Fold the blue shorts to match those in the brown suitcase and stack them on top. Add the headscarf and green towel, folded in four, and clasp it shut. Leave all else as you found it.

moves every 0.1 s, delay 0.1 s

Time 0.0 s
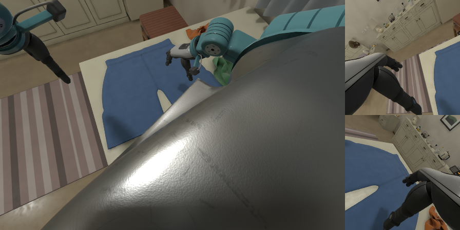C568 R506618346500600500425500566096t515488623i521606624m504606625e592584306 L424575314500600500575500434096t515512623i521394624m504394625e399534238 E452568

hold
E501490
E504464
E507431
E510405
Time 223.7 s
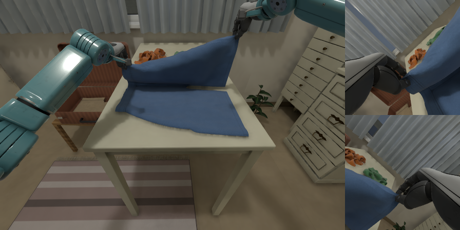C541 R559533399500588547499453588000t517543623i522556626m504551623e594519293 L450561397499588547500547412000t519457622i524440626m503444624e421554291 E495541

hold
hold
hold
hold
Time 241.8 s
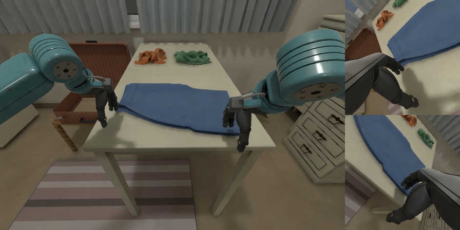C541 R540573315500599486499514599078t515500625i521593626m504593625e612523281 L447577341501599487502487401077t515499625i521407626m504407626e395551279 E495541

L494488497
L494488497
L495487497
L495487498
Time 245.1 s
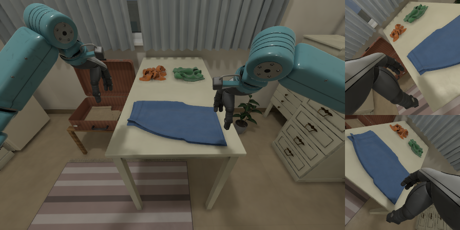C541 R538575336500599486499514599078t515500625i521593626m504593625e604547295 L441568359501599486502486401077t515499625i521407626m504407626e406555290 E495541

R500498500500500500500
hold
B500502499
B500507494
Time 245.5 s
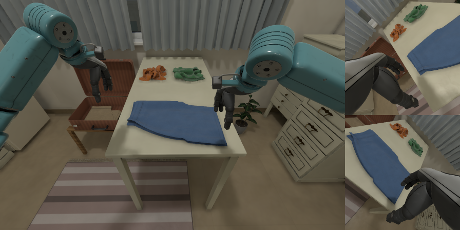C541 R538575336500599486499514599078t515500625i521593626m504593625e604547295 L441568358501599486502486401077t515499625i521407626m504407626e406555290 E495541

B500515488
B500524482
B500532477
B500539471
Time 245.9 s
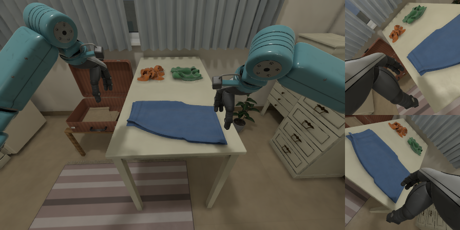C541 R538575336500599486499514599078t515500625i521593626m504593625e603547294 L441567358500599486502486401077t515499625i521407626m504407626e405555291 E495541

B500545466
B501551461
B501556457
R499500500 B502560454
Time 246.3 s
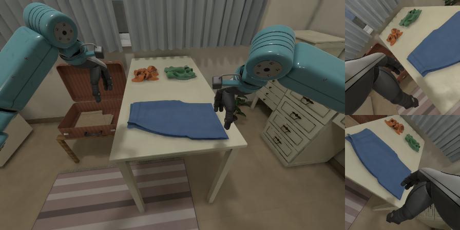C541 R538575336500599486499514599078t515500625i521593626m504593625e602547293 L441567358500599486502486401077t515499625i521407626m504407626e404555292 E495541

B502563452
B502566450
B502568448
B502569447
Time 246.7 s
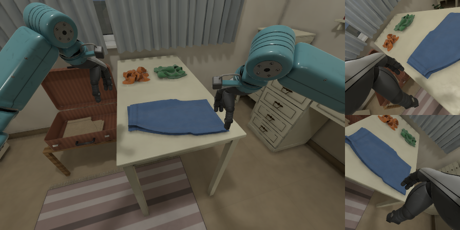C541 R538575335500599486499514599078t515500625i521593626m504593625e604547295 L441567358501599486502486401077t515499625i521407626m504407626e406555290 E495541

B502569447
B502568448
B502566450
B502562453
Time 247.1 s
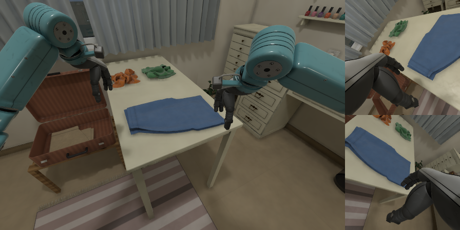C541 R538574335500599486499514599078t515500625i521593626m504593625e604547295 L441567358501599486502486401077t515499625i521407626m504407626e406555290 E495541

B501558456
B501554459
B501548463
B501542468
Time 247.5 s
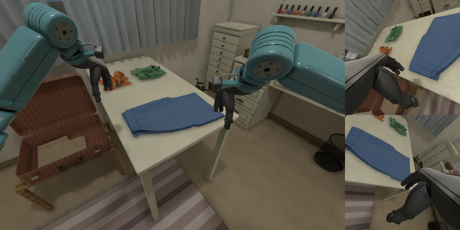C541 R538574335500599486499514599078t515500625i521593626m504593625e604547295 L441567358501599486502486401077t515499625i521407626m504407626e406555290 E495541

B500536473
B500528478
B500520484
B500513490
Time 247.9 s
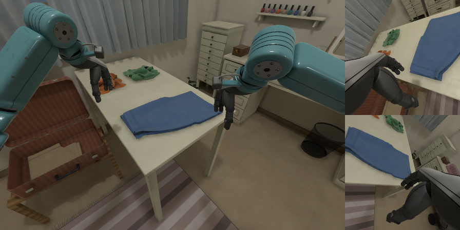C541 R538574335500599486499514599078t515500625i521593626m504593625e604547295 L441567358501599486502486401077t515499625i521407626m504407626e406555290 E495541

hold
B500504497
B501510493
B502518486
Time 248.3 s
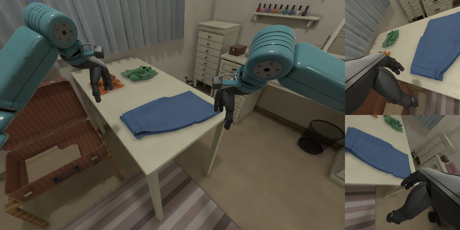C541 R538575335500599486499514599078t515500625i521593626m504593625e603547295 L441567358500599486502486401077t515499625i521407626m504407626e405555291 E495541

B503526481
B505533476
B506539470
B506545466
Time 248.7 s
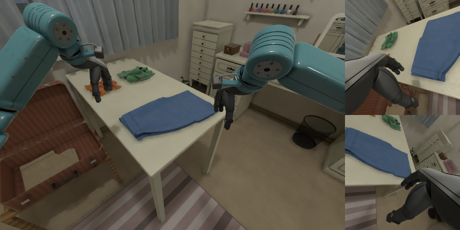C541 R538574335500599486499514599078t515500625i521593626m504593625e603547294 L441567358500599486502486401077t515499625i521407626m504407626e404555292 E495541

B507550462
B509555458
B510559455
B510562452
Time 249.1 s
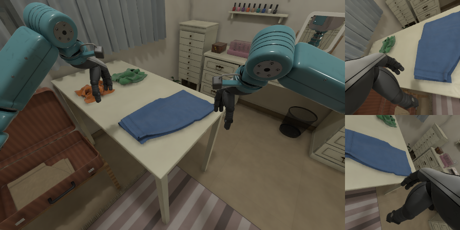C541 R538574335500599486499514599078t515500625i521593626m504593625e602547294 L441567358500599486502486401077t515499625i521407626m504407626e404555292 E495541

B510565450
B511567449
B511568448
B512569447
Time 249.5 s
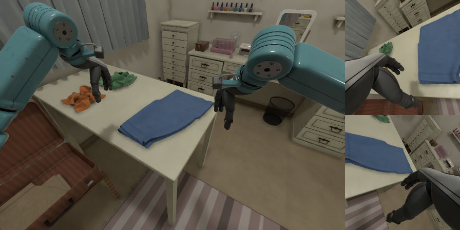C541 R538574335500599486499514599078t515500625i521593626m504593625e604547295 L441567358501599486502486401077t515499625i521407626m504407626e406555290 E495541

B512569447
B511567448
B510565450
B510562452
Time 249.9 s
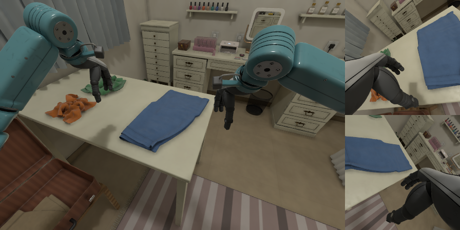C541 R538574335500599486499514599078t515500625i521593626m504593625e604547295 L441567358501599486502486401077t515499625i521407626m504407626e406555290 E495541

B509559455
B509555458
B508551462
B507545466
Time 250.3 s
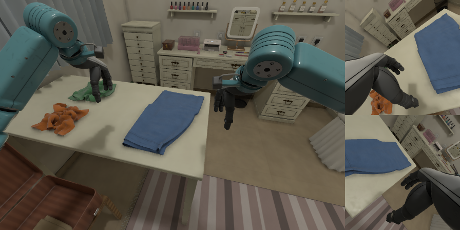C541 R538574335500599486499514599078t515500625i521593626m504593625e603547294 L441567358501599486502486401077t515499625i521407626m504407626e405555292 E495541

B505539470
B504532475
B503526480
B503519485
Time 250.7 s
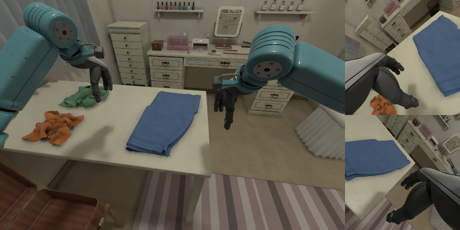C541 R538574335500599486499514599078t515500625i521593626m504593625e604547295 L441567358501599486502486401077t515499625i521407626m504407626e406555291 E495541

B502512491
hold
hold
hold
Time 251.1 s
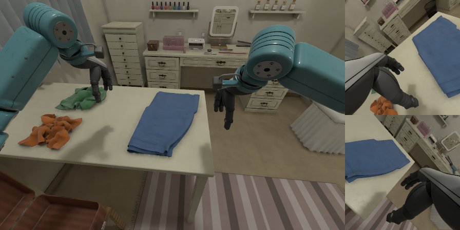C541 R538574335500599486499514599078t515500625i521593626m504593625e604547295 L441567358501599486502486401077t515499625i521407626m504407626e406555290 E495541

hold
hold
hold
hold
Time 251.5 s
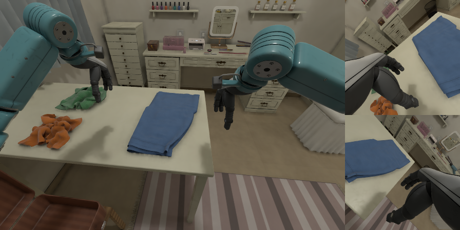C541 R538574335500599486499514599078t515500625i521593626m504593625e604547295 L441567358501599486502486401077t515499625i521407626m504407626e406555290 E495541

R486508499501498500500t500498500i500502500m500502500 L504510494501504500500t500502500i500498500m500498500
R471516499502496500500t500497500i500504500m500503500 L508520487502507500500t500504500i500496500m500496500
R464519499502495500500t500496500m500504500 L509524484502509499500
R465518498502495501500i500503500 L509524484502509499500t500503500i500497500m500497500
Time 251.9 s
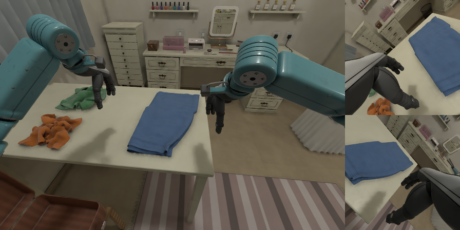C541 R530579335501599487496513599083t515498624i521596626m504595625e600548298 L443573355500599488495488401083t515502625i521404626m504404626e404559288 E495541

R466519498503495501500t500497500i500503500m500503500 L510524484502509500500t500503500i500497500m500497500
R465519498503495500500t500497500i500503500m500503500 L510524484502509500500t500504500i500496500m500496500
R465519499502495500500t500497500i500503500m500504500 L509524485501509499500
R465518499502494501500t500497500i500502500e476507508 L509524485501509499500t500503500i500497500m500496500
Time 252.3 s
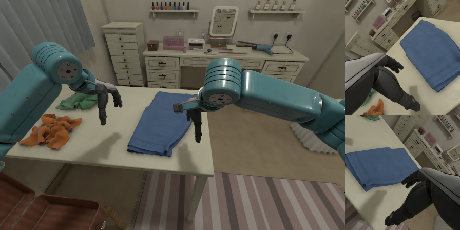C541 R515587334501600491488509599091t515494624i521600626m504599625e590553303 L447583348499600492481492402092t515507625i521399626m504400626e400567283 E495541

R466518498503494501500t500497500i500503500m500504500 L510523484502508499500t500502499
R466518498503495501500t500497499 L510523484502509500500t500503499i500497499m500496499
R466519498502495501500t500497499i500503499m500504500 L509524484502509500500t500503499
R467520499502495500500 L509525485502508499500
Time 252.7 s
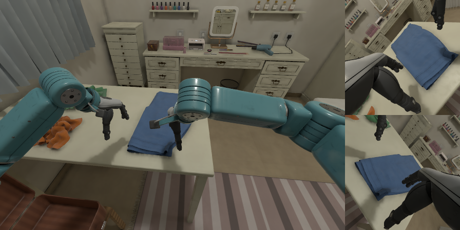C541 R499596334501600494479506598096t515490624i521602625m504604625e576558306 L452595341498600495467495406096t515510624i521398625m504396625e396576275 E495541

R473523499502496500500t500498500m500503500 L508527489501507499500t501502499i500497499m501498500
R481528500502497501500i500502499 L505530493501505500500
R491533502e495515497 L503535497
R497537502e499515496 L501538500t500501500
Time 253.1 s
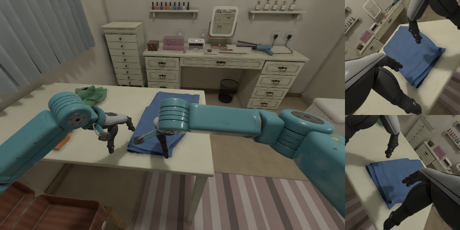C541 R490608334501600497475504597096t515488623i521603625m504607626e569564306 L454608337498600497460497408096t516512623i522395625m504394625e395583270 E495541

R500539502 L500539502
R501536502 L500536502
R501523501 L501523501
L500508501
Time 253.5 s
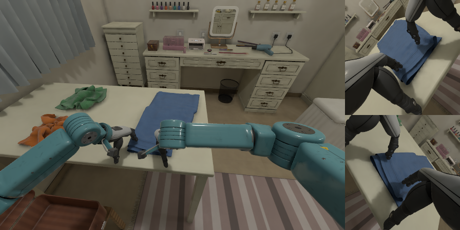C541 R490621335501600496475504597096t515488623i521602626m504607626e569570304 L454621338498600497460496408096t515512623i522395624m504394625e396587266 E495541

hold
hold
hold
R501504500 L500503500
R501507500 L500506500
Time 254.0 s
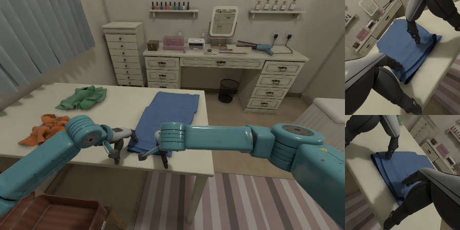C541 R490622335501600497475503597096t515488623i521602626m504607626e569571303 L454622338498600497460497408096t515512623i522395624m504394625e396588266 E495541

R500508500 L500508500
R500507500 L500508500
R500505500500500499500 L500505500
L500502500
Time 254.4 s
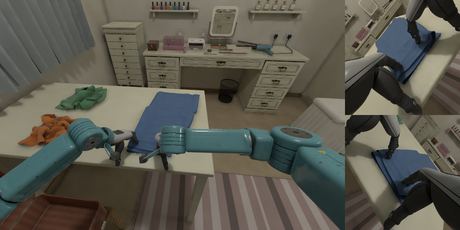C541 R490625335501600497475503597096t515488623i521602626m504607626e569572303 L454625338499600497460496408096t515512623i522395624m504394625e397589265 E495541

hold
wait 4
R500501500 L500501500
R500502500 L500502500
R500503500 L500502500
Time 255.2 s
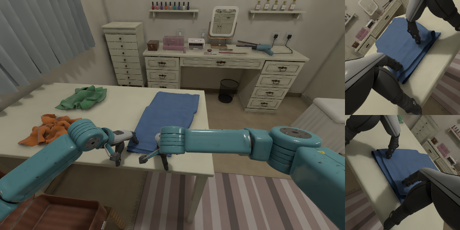C541 R490625335501600497475504597096t515488623i521602626m504607626e569573303 L454625338499600497460497408096t515512623i522395624m504394625e397589265 E495541

L500502500
R500502500
R500502500 L500502500
R500502500
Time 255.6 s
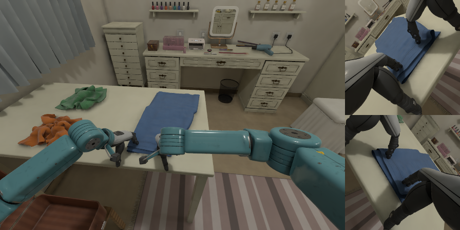C541 R490626335501600497475504597096t515488623i521602626m504607626e569573303 L454626338498600497460497408096t515512623i522395624m504394625e397589265 E495541

R500502500 L500502500
L500502500m499500500
R500502500i500505498
R500502500i500506498 L500502500
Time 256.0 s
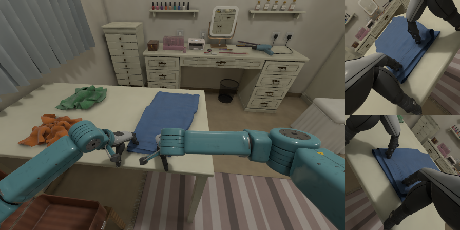C541 R490627335501600497475504597096t515488623i521602626m504607626e569573303 L454627338499600497460497408096t515512623i522395624m504394625e397590264 E495541

Ri500507498
hold
R500501500i500504498
Rm501499500 Li500499499
hold
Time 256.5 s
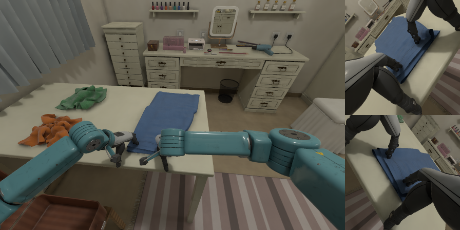C541 R490627335501600497475503597096t515488623i521606624m504607625e569574303 L454627338499600497460497408096t515512623i521395624m504394625e397590264 E495541

hold
Li500497499m501499501
Li500496499
Li500496498
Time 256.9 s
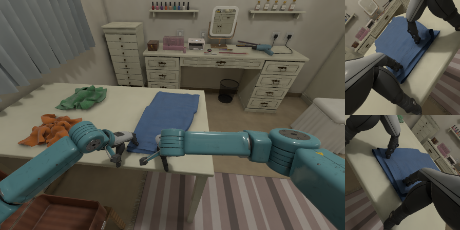C541 R490627335501600497475503597096t515488623i521606624m504606625e569574302 L454627338499600497460497408096t515512623i521397625m504394625e397590264 E495541

Li499497499
hold
Li500501500
R500502496501500501500 L500502497501501499500m500500499
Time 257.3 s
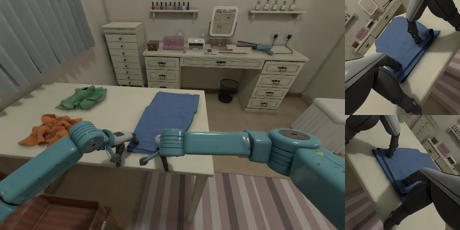C541 R490627335501600497475503597096t515488623i521606624m504606625e569574302 L454627338499600497460497408096t515512623i521392623m504393626e397590264 E495541

R499503491504500502500 L499504491503501498500
R499505487506501502500 L499506487505500497500
R499505485506500502500 L498505485506500497500m500502500
R499505486507500502500 L498505487507500497500i500501501
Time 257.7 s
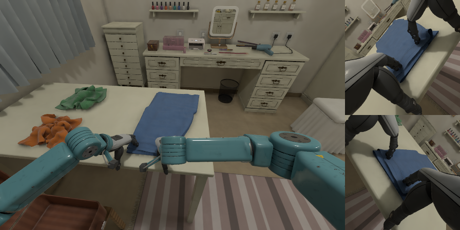C541 R490628332499600502476497597096t515488623i521606624m504607625e570576301 L454628335501600502460502408096t515512623i521394623m504391625e394591260 E495541

R499505489507500502500m500498500 L499505489507500497500m500503501
R499505491507500501500 L499505491507500496500m500503501
R499505492507500501500 L499505492507500496500m500504501
R498505493507500502500i500503498m500498500 L499505493507500497500
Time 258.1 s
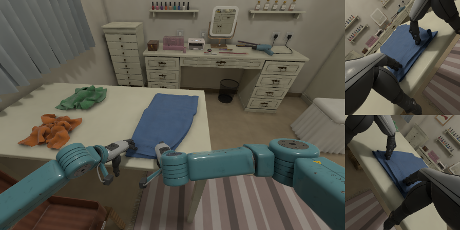C541 R490630328496599513476486596096t515488623i521606624m504607625e571580299 L453630331506599513460514409096t515512623i521394624m504392625e390593251 E495541

R499505493508500502500e500505497 L500505493507500497500
R499505493508499502500i501503498 L499505493507500497500
R499504493507499502500i501503498 L499505493507500497500m500503501
R499505493507500502500i501503498m500498501 L499505494507500497500i501501500
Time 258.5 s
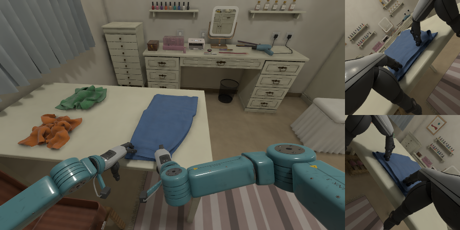C541 R489632325493596526476473593096t515488623i521606624m504607625e571583297 L453632328512596525461527412096t515512623i521394624m504393625e388595241 E495541

R499505493508500502500 L500505494507500497500
R499505493508500502500i501504498 L499505494507500497500
R499504493507500502500i501504498 L499505493507500497500
R499505494507500502500i501505497 L499505493507500496500
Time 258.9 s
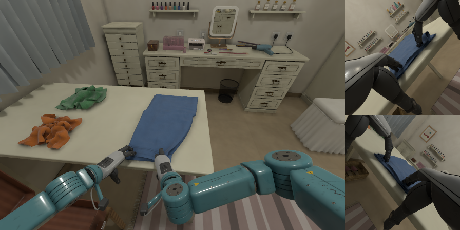C541 R488633323490593536477463590096t515488623i521606624m504607625e571586295 L453633326515593534463537415096t515512623i522395624m504394625e388597235 E495541

R499505494508500502500 L500505493508500496500m501503500
R499505494508500502500i500505497 L500505494508499497500i500502500
R499505494508500502500i500503498 L500505494507499497500i499500500
R500505494508500501500i499500500m500497500e495505496 L499505494507500497500
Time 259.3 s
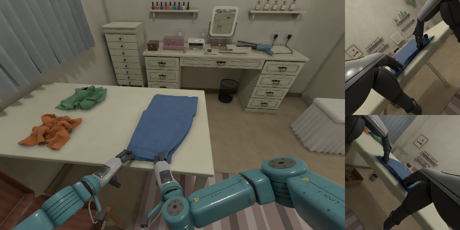C541 R488635320487587548479450584096t515488623i522607624m504607625e569591292 L453635323521587545466550420096t515512623i522396624m505395625e391601224 E495541

R499505493507500502500i500499500 L499505494507500497500m500501500
R499505493507500502500 L499505494508500497500m500500501
R500505494508500502500 L500505494508500497500m500499500
R500505494508500502500m501499501 L500505494507500497500m499498500
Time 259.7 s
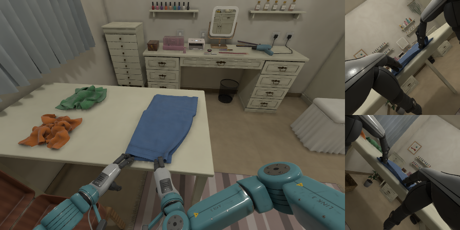C541 R487637318485580558480440578096t515488623i521603625m504605625e568594289 L453637321525580555468560427096t515512623i521395624m505395626e396604216 E495541

R499505494508500502500 L499505494507500497500
R498505494508500502500i500504499 L499505493507500497500
R499504494508500502500 L500505493508500497500
R500503495505500501500m499501500 L500503495506500497500
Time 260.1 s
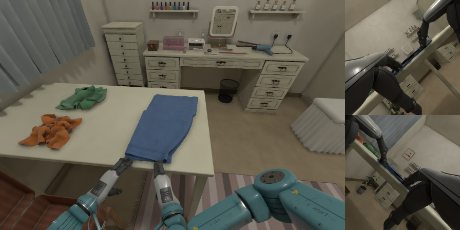C541 R487639315483572567482431570096t515488623i521604625m505605626e565597286 L453639319528573563471569434096t515512623i521395624m504394626e403607209 E495541

R500502498502500501500m499502499
hold
hold
hold
